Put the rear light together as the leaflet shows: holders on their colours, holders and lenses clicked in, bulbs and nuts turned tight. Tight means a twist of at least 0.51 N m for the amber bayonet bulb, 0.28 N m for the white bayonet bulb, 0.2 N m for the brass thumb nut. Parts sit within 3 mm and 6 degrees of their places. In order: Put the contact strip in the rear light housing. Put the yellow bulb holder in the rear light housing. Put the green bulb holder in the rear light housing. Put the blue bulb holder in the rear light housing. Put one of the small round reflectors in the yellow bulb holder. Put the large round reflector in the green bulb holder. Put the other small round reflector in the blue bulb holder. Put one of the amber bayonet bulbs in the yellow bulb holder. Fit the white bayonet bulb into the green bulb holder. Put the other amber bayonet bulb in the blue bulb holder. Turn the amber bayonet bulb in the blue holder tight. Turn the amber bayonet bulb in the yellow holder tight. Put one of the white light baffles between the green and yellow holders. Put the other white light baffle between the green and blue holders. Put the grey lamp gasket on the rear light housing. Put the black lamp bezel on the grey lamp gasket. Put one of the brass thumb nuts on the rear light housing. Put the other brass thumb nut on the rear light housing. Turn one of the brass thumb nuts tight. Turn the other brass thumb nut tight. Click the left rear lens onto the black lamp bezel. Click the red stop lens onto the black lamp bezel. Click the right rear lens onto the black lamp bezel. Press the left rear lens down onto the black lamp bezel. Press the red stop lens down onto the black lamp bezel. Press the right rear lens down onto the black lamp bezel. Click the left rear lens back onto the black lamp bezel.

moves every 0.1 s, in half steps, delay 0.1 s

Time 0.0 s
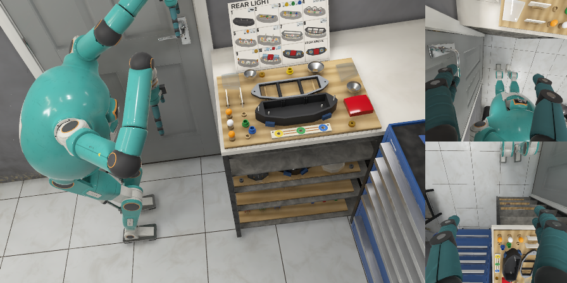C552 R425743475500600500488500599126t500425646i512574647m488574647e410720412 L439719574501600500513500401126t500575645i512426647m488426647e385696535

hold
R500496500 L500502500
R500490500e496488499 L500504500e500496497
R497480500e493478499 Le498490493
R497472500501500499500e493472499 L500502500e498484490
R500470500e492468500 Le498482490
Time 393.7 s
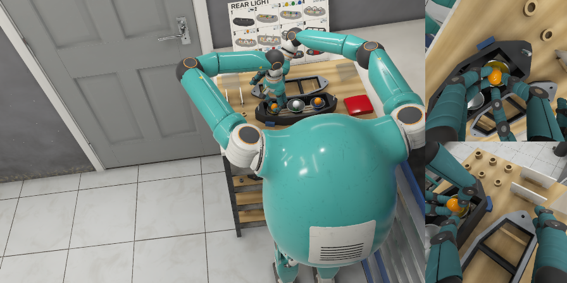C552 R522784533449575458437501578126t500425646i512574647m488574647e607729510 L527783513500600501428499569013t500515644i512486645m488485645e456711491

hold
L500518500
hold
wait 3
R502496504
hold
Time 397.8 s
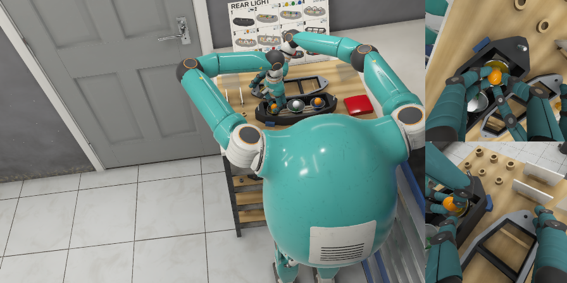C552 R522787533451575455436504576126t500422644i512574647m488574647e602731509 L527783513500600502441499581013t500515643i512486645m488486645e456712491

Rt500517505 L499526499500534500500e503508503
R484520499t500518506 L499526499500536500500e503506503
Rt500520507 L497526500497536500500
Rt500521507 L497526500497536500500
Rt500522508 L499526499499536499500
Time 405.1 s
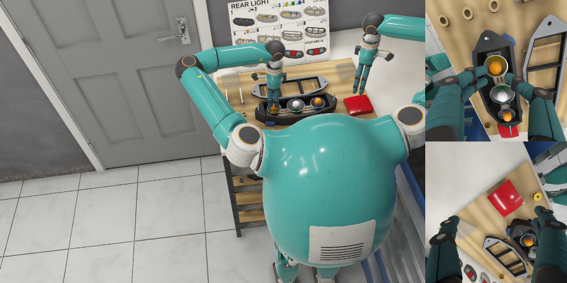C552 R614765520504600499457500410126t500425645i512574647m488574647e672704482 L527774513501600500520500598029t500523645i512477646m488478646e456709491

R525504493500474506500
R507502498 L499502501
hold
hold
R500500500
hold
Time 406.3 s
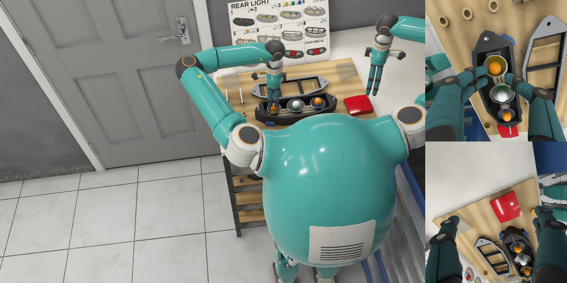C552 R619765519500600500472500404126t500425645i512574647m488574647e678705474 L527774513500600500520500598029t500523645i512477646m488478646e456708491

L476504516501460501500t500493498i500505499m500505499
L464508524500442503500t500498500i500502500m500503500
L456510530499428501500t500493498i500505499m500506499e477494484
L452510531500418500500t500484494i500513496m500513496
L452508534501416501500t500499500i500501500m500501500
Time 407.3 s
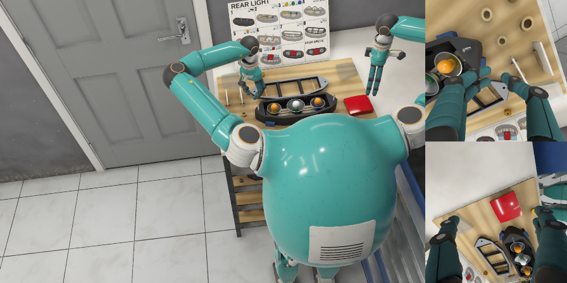C552 R619765519500600500472500404126t500425645i512574647m488574647e678705474 L505778528500600500411501546019t500518645i512483646m488483646e447709484

L454510531501424501500e491496492
L465518522501440501500
L479524513501462501500
L490518507500482500500
L497506503
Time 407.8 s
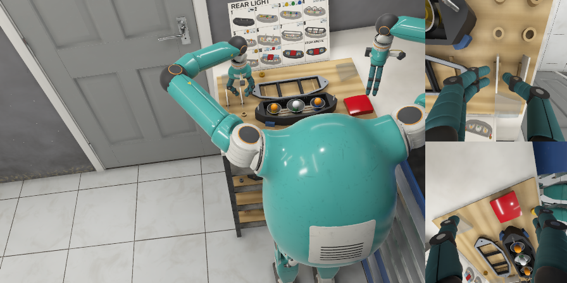C552 R619765519500600500472500404126t500425645i512574647m488574647e678705474 L496782534500600500400500493021t500520646i512481647m488481647e444709482

hold
hold
hold
L497514500501502501500
L496528499503502500500
L497530497
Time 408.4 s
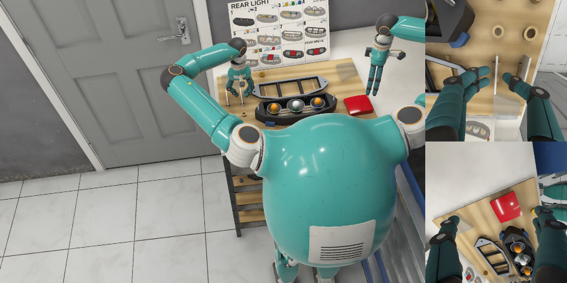C552 R619765519500600500472500404126t500425645i512574647m488574647e678705474 L495784535500600501400500493021t500520646i512481647m488481647e444710482

L499522499
L500512500
hold
hold
L500500500
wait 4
Lt500495500i500505500m500505500
hold
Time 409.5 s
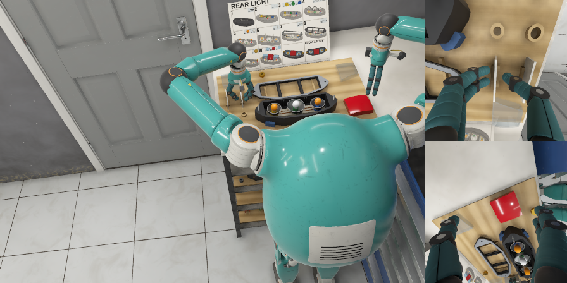C552 R619765519500600500472500404126t500425645i512574647m488574647e678705474 L495788534500600501400500493021t500520646i512481647m488481647e444712482

Lt500495500i500505500m500505500
Lt500495500i500506500m500505500
Lt500495500i500505500m500505500
Lt500495500i500506500m500505500
Lt500495500i500506500m500505500
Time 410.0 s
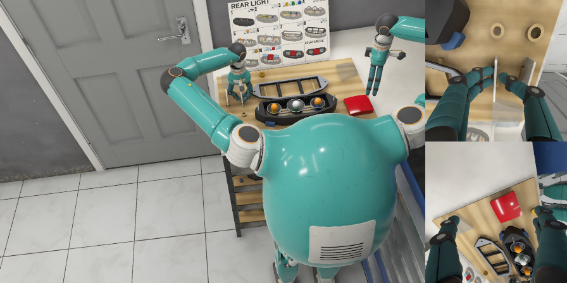C552 R619765519500600500472500404126t500425645i512574647m488574647e678705474 L495788534500600501400500493007t500512646i512489647m488488647e444712482

Lt500495500i500506500m500505500
Lt500496498i500504498m500503498
Lt500489494i500509495m500508496
L500502500t500481489i500515492m500514493
Lt500480488i500517491m500516492
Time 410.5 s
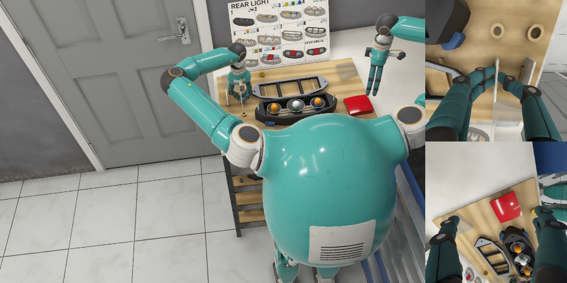C552 R619765519500600500472500404126t500425645i512574647m488574647e678705474 L495788534500600501400501493000t500509646i512492647m488492646e444712482

Li500517492
L500492500t500481490
L500478500
L499462501
L500452500
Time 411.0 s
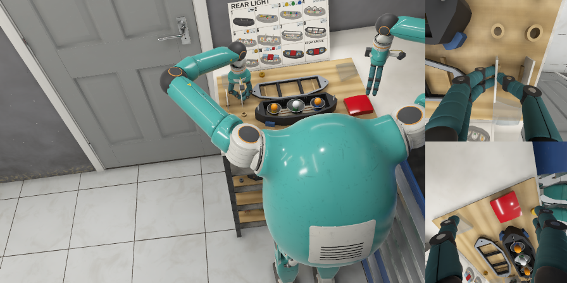C552 R619765519500600500472500404126t500425645i512574647m488574647e678705474 L495786535500600502400501493000t500508645i512492647m488492646e443712482

L506442497
L518436489
L537448478
L564472461499500501500
L579492451e530482520
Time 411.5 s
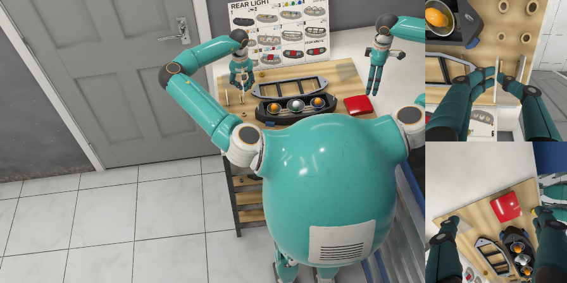C552 R619765519500600500472500404126t500425645i512574647m488574647e678705474 L499771532501600502400501493000t500508645i512493647m488492646e444705481

L586498446
L586498446
L587498448
L578500452497500500500
L567504458e549480521
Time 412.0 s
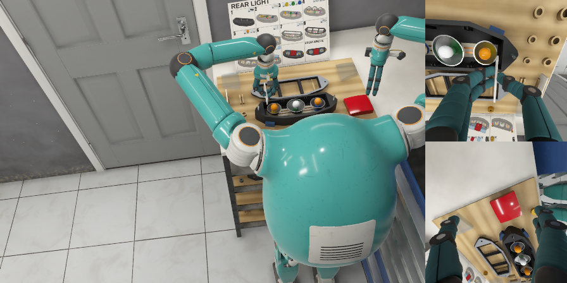C552 R619765519500600500472500404126t500425645i512574647m488574647e678705474 L522770518500600501400500493000t500508645i512493647m488492646e455702488

L560506463e562430504
L544514473e568410492
L525530485e556436492
L510530493e535470497
L501512499e514486497
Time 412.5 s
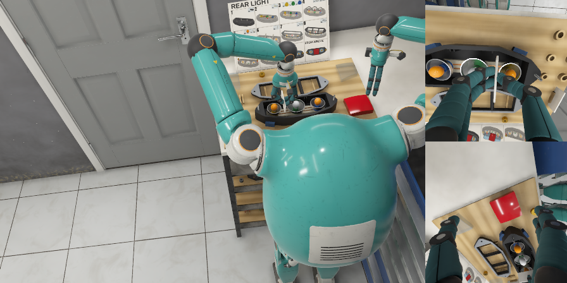C552 R619765519500600500472500404126t500425645i512574647m488574647e678705474 L537774509499600500400499493000t500508645i512493647m488492646e471687490

R499500501
hold
hold
hold
hold
L503504500500498494500
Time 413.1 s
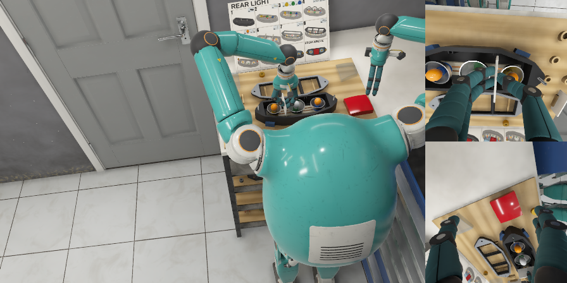C552 R619765519500600500472500404126t500425645i512574647m488574647e678705474 L537776509500600500400500493000t500508645i512493647m488492646e473685489

L504506498501498490500
L503506500501498490500
L501506501e494498497
L501506499e504494498
Le504494498
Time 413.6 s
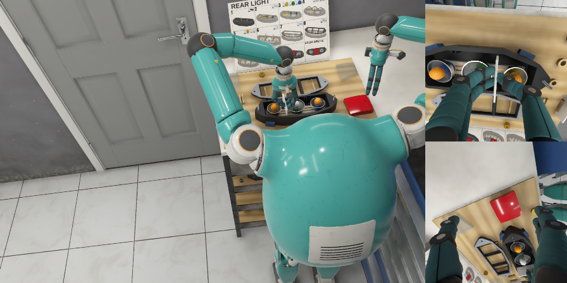C552 R619765519500600500472500404126t500425645i512574647m488574647e678705474 L537777509506600501401506492000t500508645i512493647m488492646e470686489

L500502497
hold
L500504500
L499504501
L499508501e504498501
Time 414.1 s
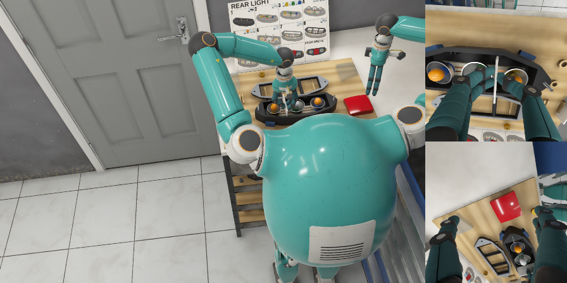C552 R619765519500600500472500404126t500425645i512574647m488574647e678704474 L538778508506600501400506492000t500508645i512493647m488493646e471686489

L499510501
L499510501
hold
hold
Lt500482490i500518491m500515493
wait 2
L499504501
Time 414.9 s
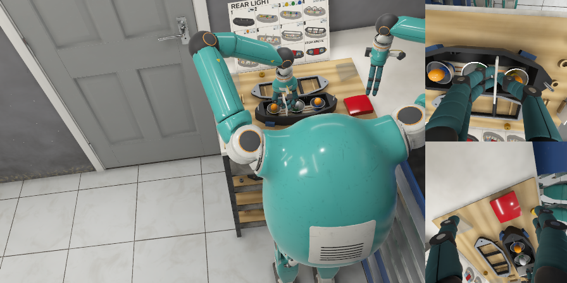C552 R619765519500600500472500404126t500425645i512574647m488574647e678705474 L538778509506600501400506492000t500508644i512493646m488493646e472685489

L499496501
L499492501
L499488501
L500490500
hold
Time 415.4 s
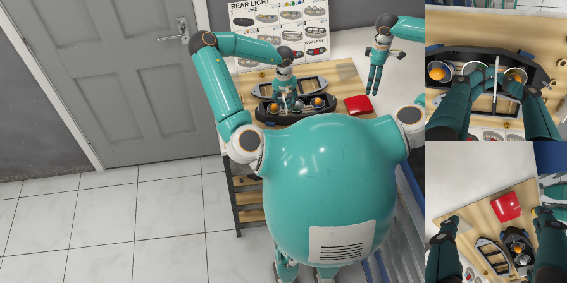C552 R619765519500600500472500404126t500425645i512574647m488574647e678705474 L538777509506600501400506492000t500508644i512493646m488493646e471684488

hold
hold
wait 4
L500504500496502499500
L499508501491502497500
L499508501
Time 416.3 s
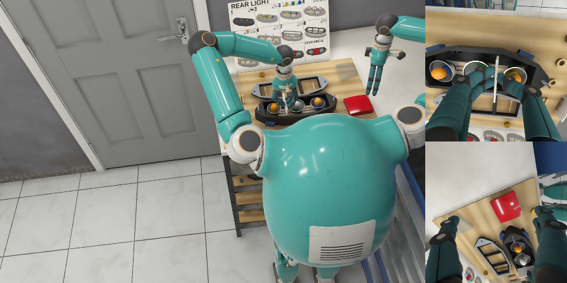C552 R619765519500600500472500404126t500425645i512574647m488574647e678705474 L538776509506600499400506493000t500508644i512493646m488493646e471685488

L500506500
hold
L500502497
L500504500
hold
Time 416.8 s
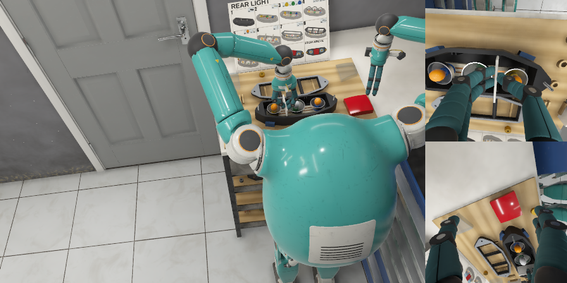C552 R619765519500600500472500404126t500425645i512574647m488574647e678705474 L538778508507600497400507493000t500508644i512493646m488493646e470686489

L500504503
hold
hold
L499502499
hold
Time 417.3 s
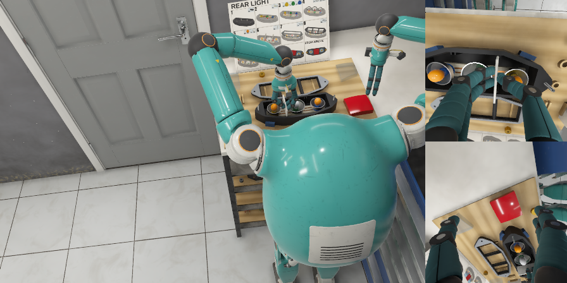C552 R619765519500600500472500404126t500425645i512574647m488574647e678705474 L538778509507600497400507493000t500508644i512493647m488493646e471687489

L501502499
L501500501
hold
L500504500
L500506500
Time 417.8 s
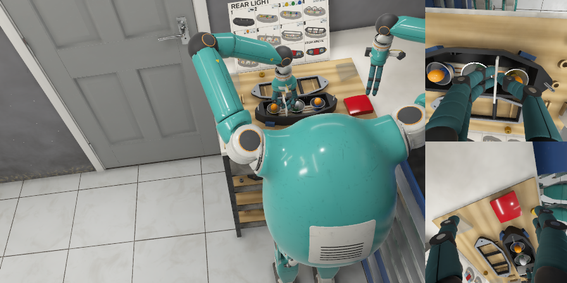C552 R619765519500600500472500404126t500425645i512574647m488574647e678705474 L538778509507600497400507493000t500508644i512493647m488493646e471687489

hold
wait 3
Lt500483491i500519490
hold
hold
L499496501
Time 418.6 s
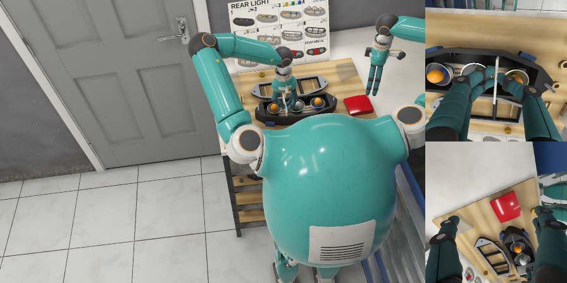C552 R619765519500600500472500404126t500425645i512574647m488574647e678705474 L538779509507600497400507493000t500508644i512493646m488493646e471687489

L499490501
L500488500
L500488500
L500492500
hold
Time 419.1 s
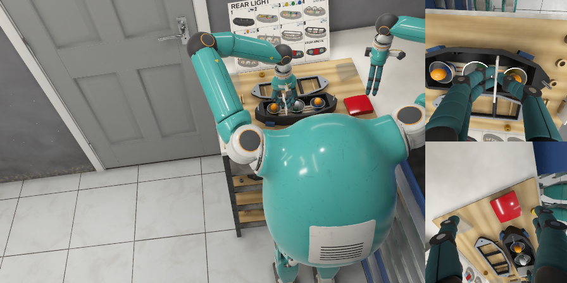C552 R619765519500600500472500404126t500425645i512574647m488574647e678705474 L537776509507600497400507493000t500508644i512493646m488493646e470686489

hold
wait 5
L500504500
L501508501503498500500
L501508499
L500504497
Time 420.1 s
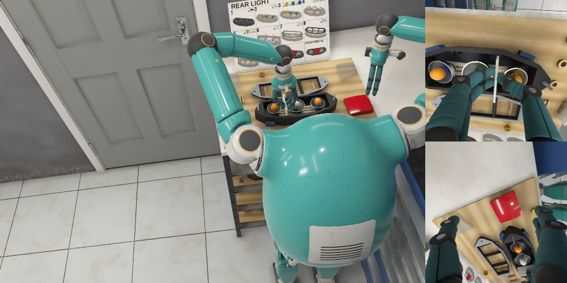C552 R619765519500600500472500404126t500425645i512574647m488574647e678705474 L538777509507600498401507492000t500508644i512493646m488493646e470686489

hold
L500502500
L501504501
L500504503
L499502501
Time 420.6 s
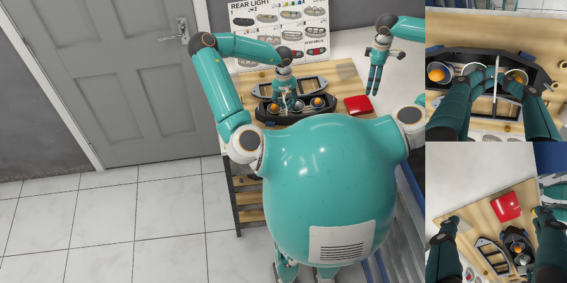C552 R619765519500600500472500404126t500425645i512574647m488574647e678705474 L538778509507600498401507492000t500508644i512493646m488493646e471686489

L497502500
L499502499
hold
L503500500
hold
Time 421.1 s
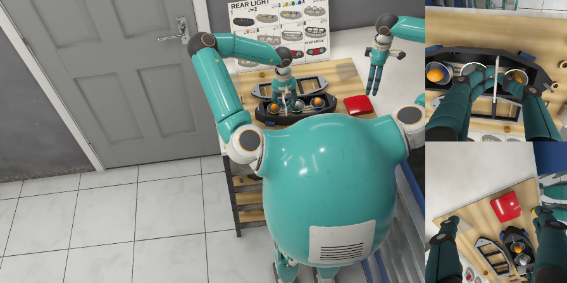C552 R619765519500600500472500404126t500425645i512574647m488574647e678705474 L537779509507600498401507492000t500508644i512493646m488493646e470686489

L501500501
hold
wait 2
L500502500
L500504500
hold
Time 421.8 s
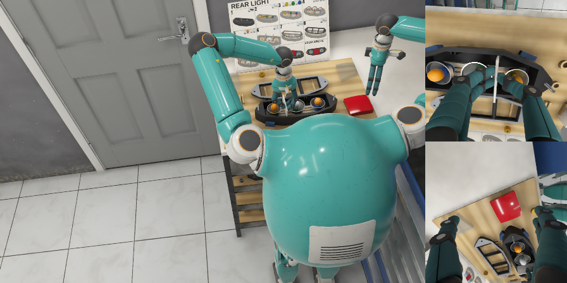C552 R619765519500600500472500404126t500425645i512574647m488574647e678705474 L538779509507600498401507492000t500508644i512493646m488493646e471686489

hold
hold
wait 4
L501508499
L501516499
L500520500
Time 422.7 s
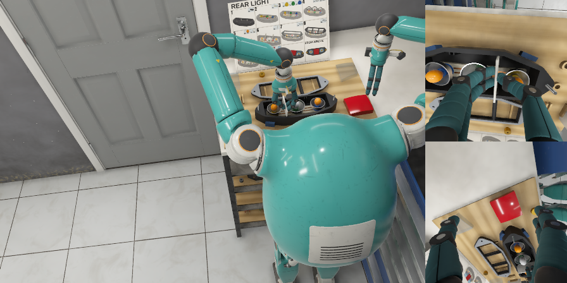C552 R619765519500600500472500404126t500425645i512574647m488574647e678705474 L538780509507600498401507492000t500508644i512493646m488493646e471687490

L500520500
L500514500
hold
hold
Lt500487494i500514492m500511495
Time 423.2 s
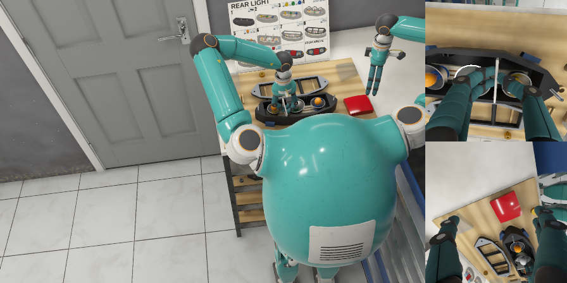C552 R619765519500600500472500404126t500425645i512574647m488574647e678705474 L538783509507600498401507492000t500508645i512493646m488493646e472689491

Lt500495498i500505498m500504499
Lt500501500i500499500m500499500
Lt500502500i500498500m500498500
Lt500503500i500496500m500496500
Lt500503500i500496500m500495501
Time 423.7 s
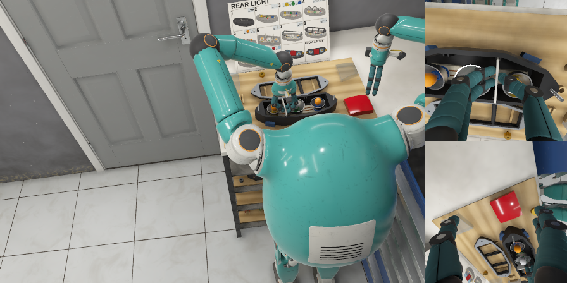C552 R619765519500600500472500404126t500425645i512574647m488574647e678705474 L538783509507600498401507492002t500511645i512491646m488493645e472689491

Lt500503500m500494501
Lt500504500m500493501
Li500499500
Lm500492502
Lt500504501m500492503
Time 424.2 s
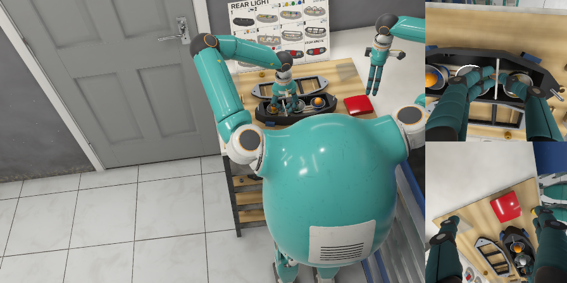C552 R619765519500600500472500404126t500425645i512574647m488574647e678705474 L538783509507600498401507492006t500512644i512488647m488491644e472689491

Lt500504501m500492503
Lm500491504
Lt500504502
L500500500m500490504
L501490501t500505502
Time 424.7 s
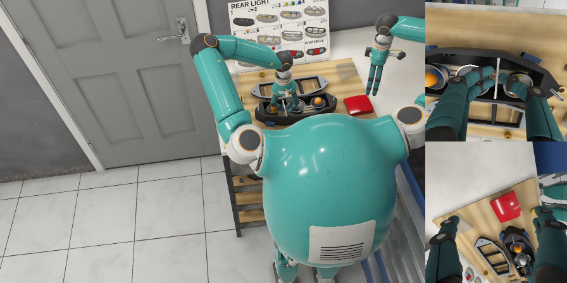C552 R619765519500600500472500404126t500425645i512574647m488574647e678705474 L538783509507600498401507492007t500513644i512488646m488490644e472688491

L500480503m500490504
L499472501t500501500m500495502
L500472500t500498500i500498500m500503499
L500482500m500505498
L500494500
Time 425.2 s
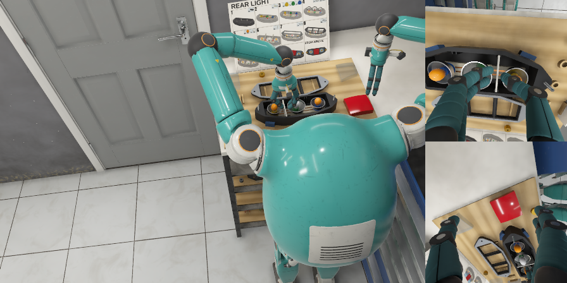C552 R619765519500600500472500404126t500425645i512574647m488574647e678705474 L538777509507600498401507492014t500516645i512487646m488483647e471686489

hold
hold
L486490506t500505500i500495500m500496500
L466482512
L440486523500500503500
L419498531m500498500
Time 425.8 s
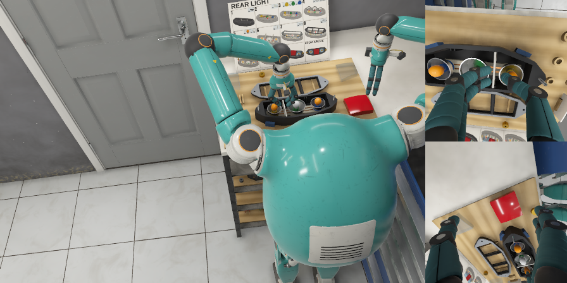C552 R619765519500600500472500404126t500425645i512574647m488574647e678705474 L534775510507600498401507492018t500518645i512483647m488483646e467685487

L408502537500500503500e442508471
L405500537502500504500
L405498537502500504500
L405502537502500504500
L404502539502500504500
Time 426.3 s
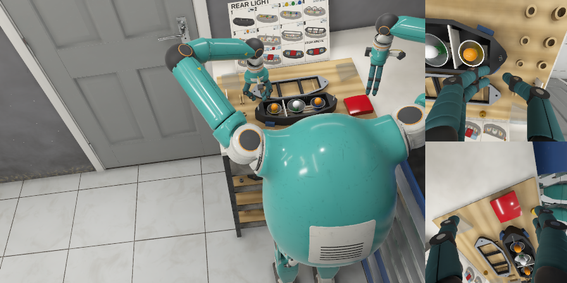C552 R619765519500600500472500404126t500425645i512574647m488574647e678705474 L510774520504600499400504492022t500520645i512481647m488481646e452688479

L405502537502500504500
L409506536502500504500
L416512534502500504500
L444528522e493510499
L475538509e502508507
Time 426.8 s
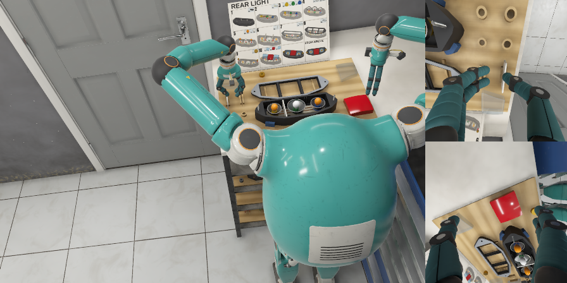C552 R619765519500600500472500404126t500425645i512574647m488574647e678705474 L484776529501600500400501492022t500520645i512481647m488481646e442693473

L494526503e500510506
hold
L500500500
hold
hold
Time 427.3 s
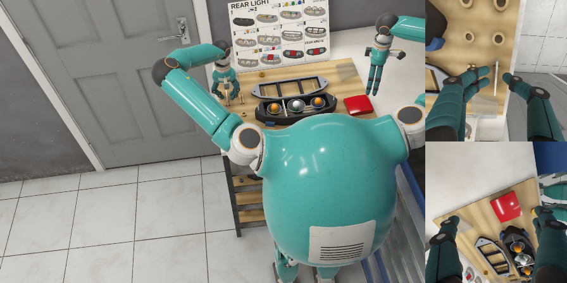C552 R619765519500600500472500404126t500425645i512574647m488574647e678704474 L481781531500600500400500492022t500520645i512481647m488481646e442695474

hold
hold
L499510501501502501500
L497520503504504501500
L499526501
L499524501
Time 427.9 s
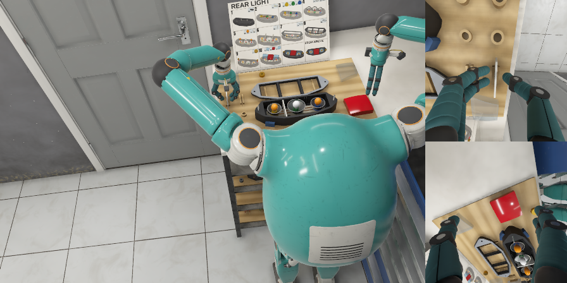C552 R619765519500600500472500404126t500425645i512574647m488574647e678704474 L480784531500600502400500494022t500520645i512481647m488481646e442695474

L500520500
L500516500
hold
hold
L500500500
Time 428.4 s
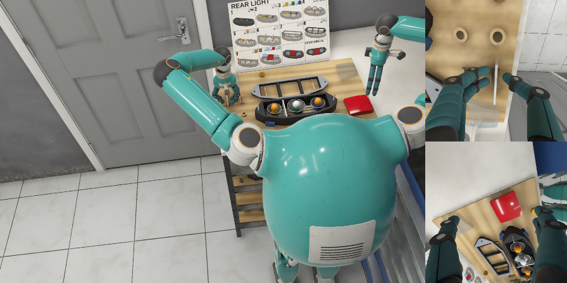C552 R619765519500600500472500404126t500425645i512574647m488574647e678704474 L480788531500600502400500494022t500520645i512481647m488481646e442697475

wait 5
Lt500495500i500505500m500504500
hold
Lt500495500i500505500m500504500
Lt500495500i500505500m500505500
Lt500495500i500505500
Lt500495500i500505500m500505500
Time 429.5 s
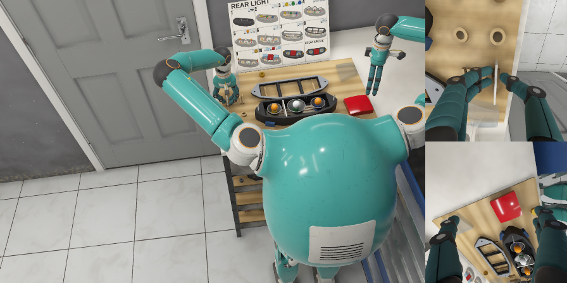C552 R619765519500600500472500404126t500425645i512574647m488574647e678704474 L480788531500600502400500494011t500514645i512486647m488486646e442697475

Lt500495500i500505500m500505500
Lt500495500i500505500m500505500
Lt500500499i500501500m500505500
Lt500496498i500504498m500503499
Lt500488494i500510495m500508496
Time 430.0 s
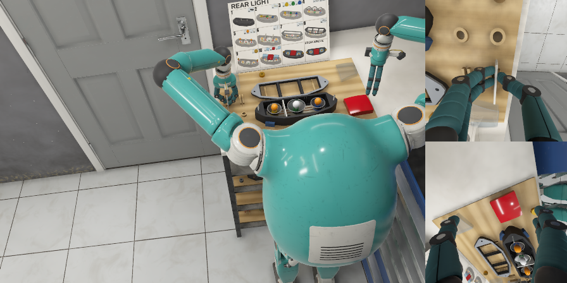C552 R619765519500600500472500404126t500425645i512574647m488574647e678704474 L480788531500600502400500494001t500509646i512491647m488491647e442697475

Lt500480490i500515493m500513493
Lt500479488i500516492m500514492
Lm500515493
Lt500480489
hold
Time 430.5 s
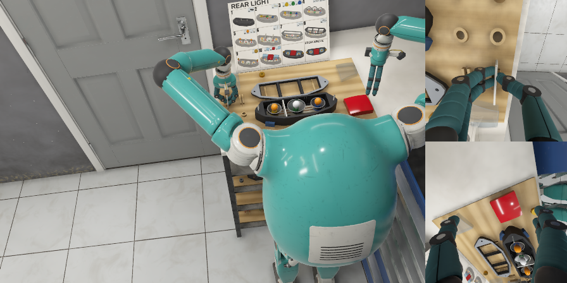C552 R619765519500600500472500404126t500425645i512574647m488574647e678704474 L480788531500600502400500494000t500507645i512492646m488492646e442697475

Lm500515493
L500492500
L500478500
L500464500
L500452500
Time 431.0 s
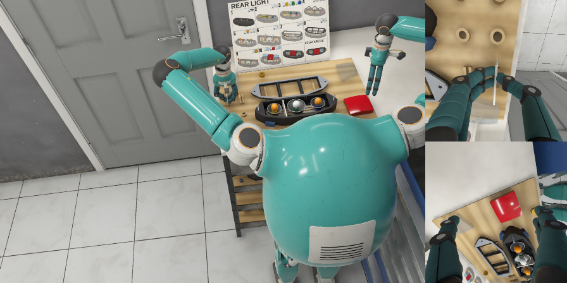C552 R619765519500600500472500404126t500425645i512574647m488574647e678704474 L480785531500600502400500494000t500507645i512492646m488492646e442697475

L507442498
L520436497
L543448489
L571472479
L590492472497500500500e539478526
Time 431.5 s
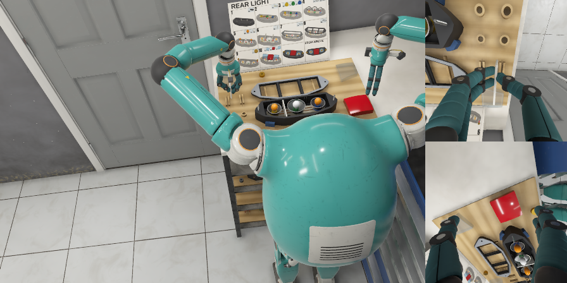C552 R619765519500600500472500404126t500425645i512574647m488574647e678704474 L487771529500600502400500494000t500507645i512492646m488492646e443691472

L598498471e549478532
L597500473e552480532
L595498471
L598500471
L595500471
